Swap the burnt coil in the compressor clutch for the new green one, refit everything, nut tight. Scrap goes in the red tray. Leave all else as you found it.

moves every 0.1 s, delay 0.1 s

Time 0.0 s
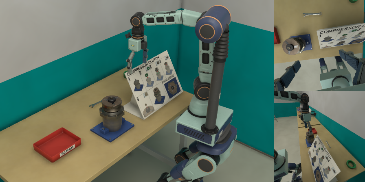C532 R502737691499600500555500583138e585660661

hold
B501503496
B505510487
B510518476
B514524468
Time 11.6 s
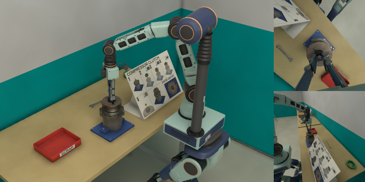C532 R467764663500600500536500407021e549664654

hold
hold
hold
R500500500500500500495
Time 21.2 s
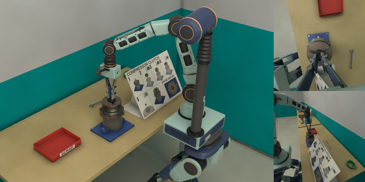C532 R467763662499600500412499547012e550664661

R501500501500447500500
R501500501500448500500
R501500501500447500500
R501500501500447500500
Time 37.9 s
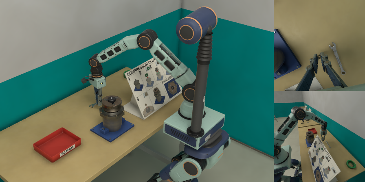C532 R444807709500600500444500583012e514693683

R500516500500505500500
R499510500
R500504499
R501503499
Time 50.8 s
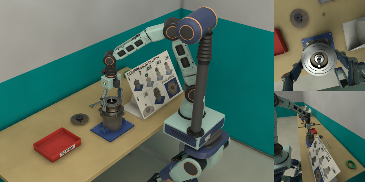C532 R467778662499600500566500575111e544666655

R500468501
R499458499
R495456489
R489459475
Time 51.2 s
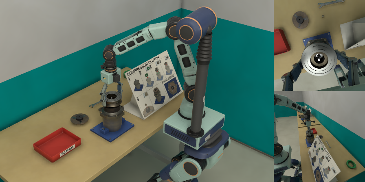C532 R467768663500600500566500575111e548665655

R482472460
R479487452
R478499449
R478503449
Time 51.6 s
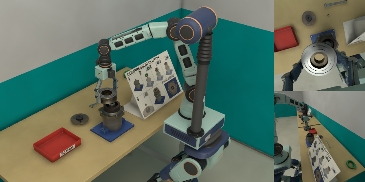C532 R460757648500600500566499575111e545666652

R480510452
R481519455
R484529461
R486537467
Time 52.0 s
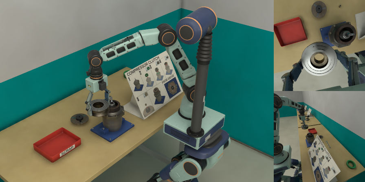C532 R451763626500600500566499575111e533671645

R490544475
R492546482
R495548489
R497549492
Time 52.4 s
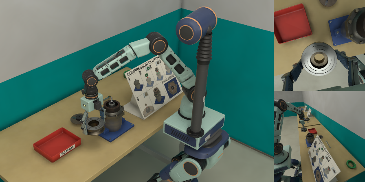C532 R446783614500600500566500575111e522679640

R499550496e481519489
R500547499
R501538500
R501526502
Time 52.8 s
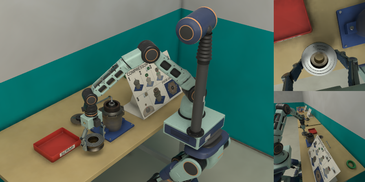C532 R445807611500600500566500575111e514688635

R500514502
R500506501
R501500501
hold
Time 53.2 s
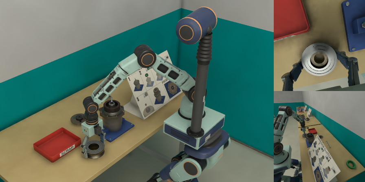C532 R445816611500600499566501575111e510692634

hold
R500496500
hold
hold
hold
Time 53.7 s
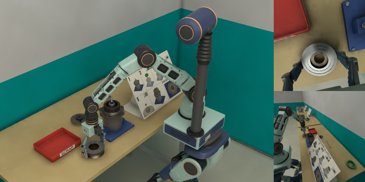C532 R445816612500600500566500575111e510692634

R500500500500500500521
hold
hold
hold
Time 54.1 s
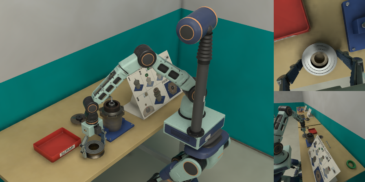C532 R445816611500600499566501575129e510692634

hold
R501493500
R501482500501500500500
R501467501502500502500
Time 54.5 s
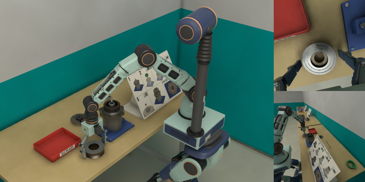C532 R445814611500600500566500575132e510692634

R500455501503500503500
R501448502503500503500
R501447503503500503500
R503447508503500503500
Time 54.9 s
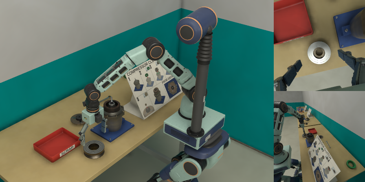C532 R445794612495600504566501575132e519683635

R504447511503500503500
R507449516503500503500
R509452522504500502500
R512457530504500502500
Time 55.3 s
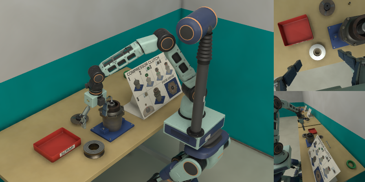C532 R448771618489599508566501575132e532673638

R514463535503500503500
R512477527502500502500
R505491512e507496510
Re497500510
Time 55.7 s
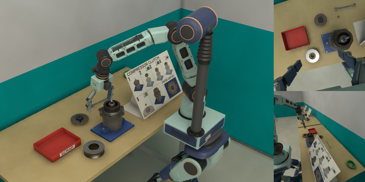C532 R453757630486598511566501575132e544666644

Re495501509
R500500500500500500480e497501509
R507496514501500501500e509496510
R516491535502500502500
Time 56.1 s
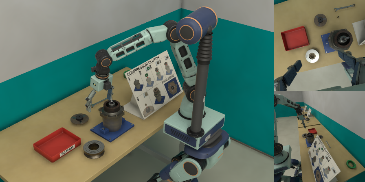C532 R453757631486598512566500575130e543667648

R521491547503500504500
R522496550503500504500
R521505549503500503500
R520513547503500503500
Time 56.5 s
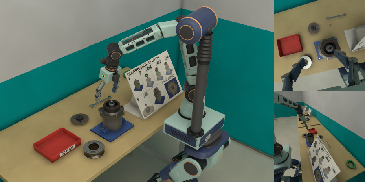C532 R462755651480597516566501575112e557662652

R514524532503500502500
R507534514
R501538503501501500500e484503506
R500538501
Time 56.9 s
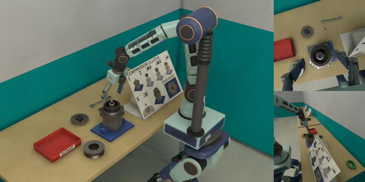C532 R467767663478596519566500576112e562661653

R501531500
R501522498
R500512499
R500505500
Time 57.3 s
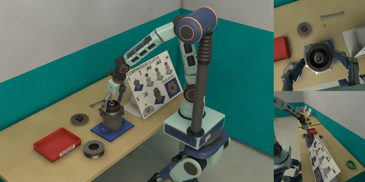C532 R467779663478596519566500575112e555663655

hold
R500499500500500500468
hold
hold
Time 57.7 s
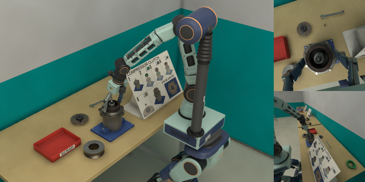C532 R467780662478596519566500575106e554663656

hold
hold
hold
hold
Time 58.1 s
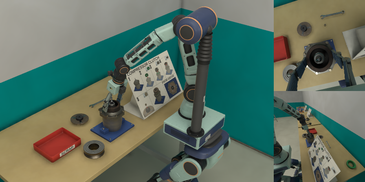C532 R467779662478596519566500575092e554663655

hold
R500493501
R500485501
R500473500
R499464499
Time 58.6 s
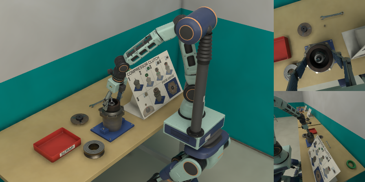C532 R467776663478596519566500575091e556662655

R495455497500498500500
R488455494500497500500
R474468486500495500500
R460485478501492500500
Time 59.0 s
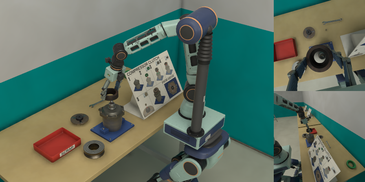C532 R464758661477596518564500577091e562661654

R454496475501492501500
R454498474500492501500
R454498474499491501500
R453500474500491501500
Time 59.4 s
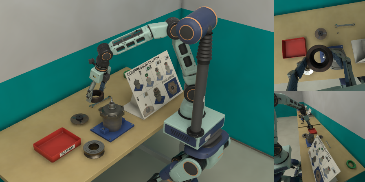C532 R444756650476596516554499584091e546665655

R455502474500492502500
R455504474500492502500
R456509475499492501500
R456514476499492501500
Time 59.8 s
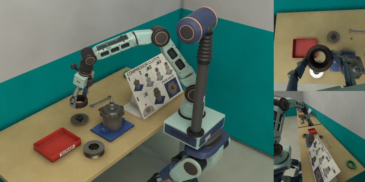C532 R424758639474596513543499590091e527675654

R459519477500491502500
R462524478500491502500
R466531480500492501500
R470537483500492501500
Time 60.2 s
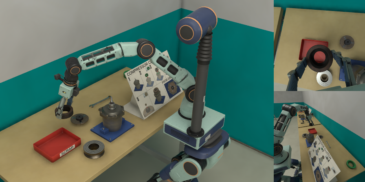C532 R406768629473596509531500595091e510690649

R477543487500492502500
R483545491499492502500
R489546494499492501500
R493543497500492501500
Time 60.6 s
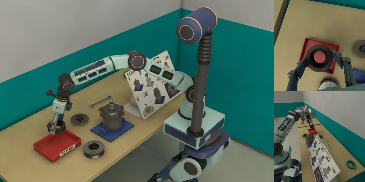C532 R396788624471596506519500598091e499704646

R497533499500494501500
R500521500500497500500
R501509500
hold
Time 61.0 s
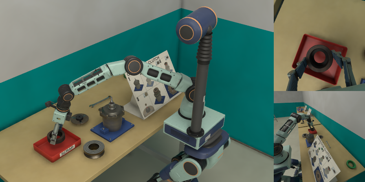C532 R395801623471596504512500599091e496711647

hold
hold
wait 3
R501497500
hold
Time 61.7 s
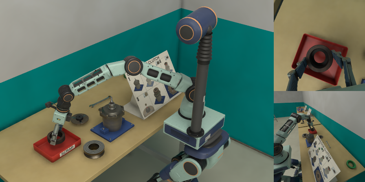C532 R395801623471596504512500599091e495711646

hold
hold
R504504501
R508511501
R506518501
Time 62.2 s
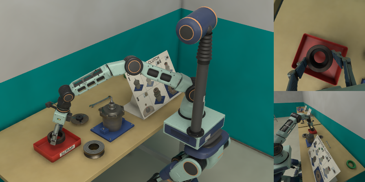C532 R396802623471596504512500599091e496711647

R503521500
R501519500
R501513500
R500508500
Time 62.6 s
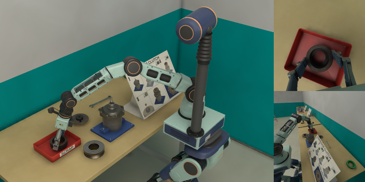C532 R397811623471596504512500599091e495713647

R500506500
hold
R501502501
hold
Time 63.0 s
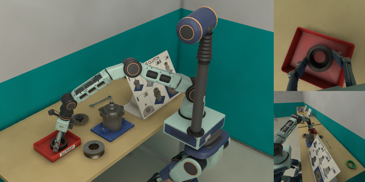C532 R397813623471596504512500599092e494714646

R501502501500499500500
hold
hold
R500499500500500500500
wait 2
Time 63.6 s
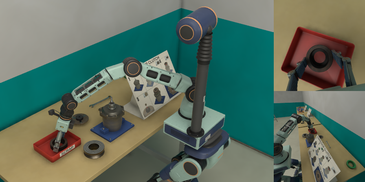C532 R397813623470595503512500599092e494713647

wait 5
R500498500500500500520
R500500500
hold
hold
hold
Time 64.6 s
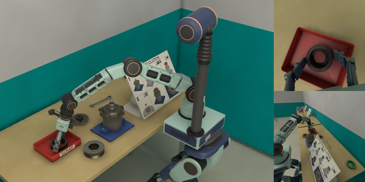C532 R397813623470595503512500599110e494713647

R501494500
R500485500
R500471505500502500500
R501460511500504499500
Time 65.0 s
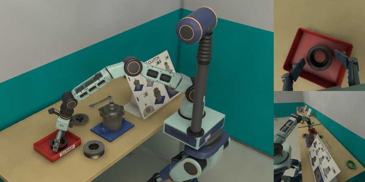C532 R397810623470595503512500599112e495712647

R504459524500505500500
R506470538500505500500
R507482550500506499500
R507492554500507499500
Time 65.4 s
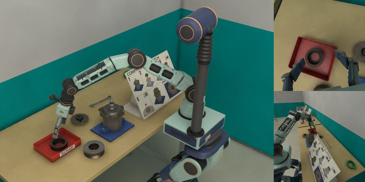C532 R399795633470595506518500598112e500702652

R508498555500506500500
R508500555500506500500
R508499554500506500500
R509499554500506499500
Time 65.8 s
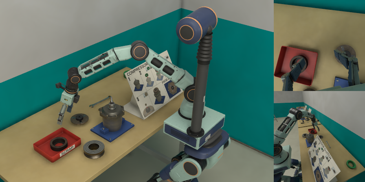C532 R402792657471595508528500596112e504697662

R510499554500506500500
R512500554500506500500
R514500554500506499500
R515499554500507500500
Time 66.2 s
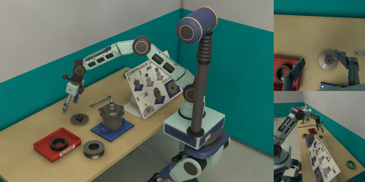C532 R407792681472595510536501593112e508695672

R517500553500507500500e512497524
R518500552501506500500
R520500552501506500500
R522500550500506500500
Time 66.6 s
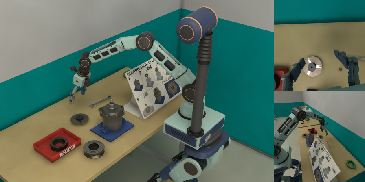C532 R414792705473595513545500589112e513693682

R523500551500507500500
R523499550500507500500
R525500548500507499500
R527500547500507499500
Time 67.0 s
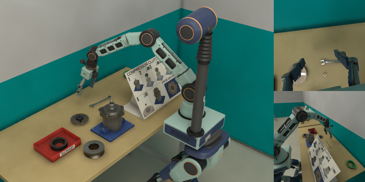C532 R424792727475595516554501584112e519692691

R528500548500507500500
R529500547500507500500
R531501546501507500500
R532501545501507500500
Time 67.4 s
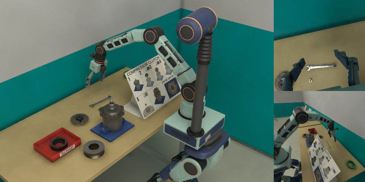C532 R436792748477596518562501578112e524692698

R532500545500507500500
R533501545500507500500
R534501544500507500500
R535500543500507500500e516505519
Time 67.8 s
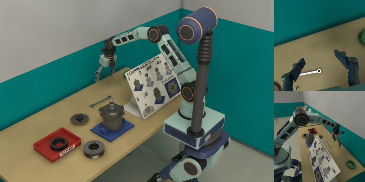C532 R451793768479596520570500571112e531693705

R535501544500507500500e516507519
R534501544500507500500e514509518
R534502543500507499500e512511517
R534503543501507500500
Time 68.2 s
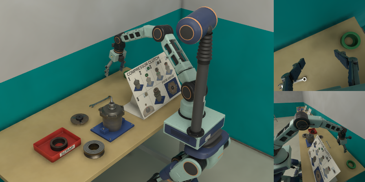C532 R466793787481596522577501563112e538696714

R534506542501507500500
R534509542500507500500
R531515540500507500500
R529523537501506500500
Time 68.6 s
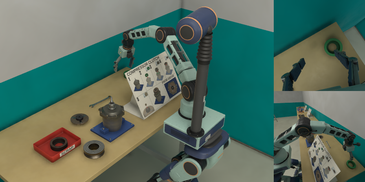C532 R481795805483596524584501555112e542702722

R521525527501505500500
R511523514501504500500
R503515505
R501506501
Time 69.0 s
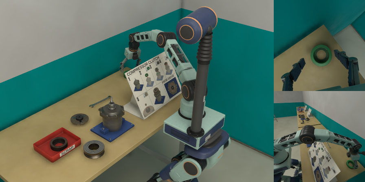C532 R490805817485596525588501548112e544712728

hold
R500499499500501500500
hold
R499500500
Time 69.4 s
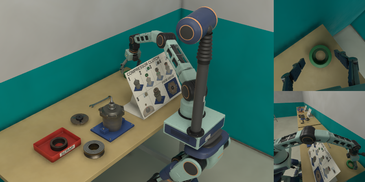C532 R491807817486596526588500547112e544713728

R500506501
R500514503
R500518503
R500517501
